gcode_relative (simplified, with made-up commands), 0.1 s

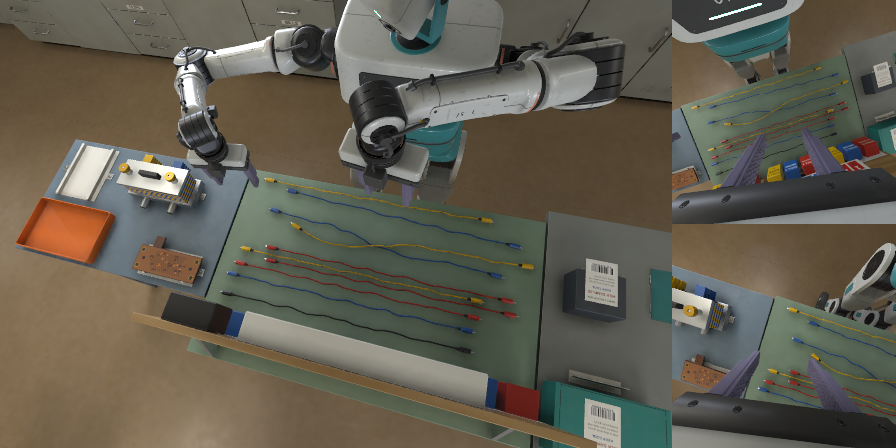R 342 -402 248, -6 -7 -100, -17 98 -6, 87. L 394 14 455, -6 7 -100, 16 99 5, 65. Base. Camera 697 62 1096, -32 -19 -93, -25 96 -11

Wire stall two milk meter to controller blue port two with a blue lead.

T1 G91 G1 X10.0 Y0.0 Z-7.2 A-1.5 B1.4 C3.6 S52.5
T2 G91 G1 X8.5 Y11.5 Z-15.7 A1.4 B1.5 C-3.4 S35.5
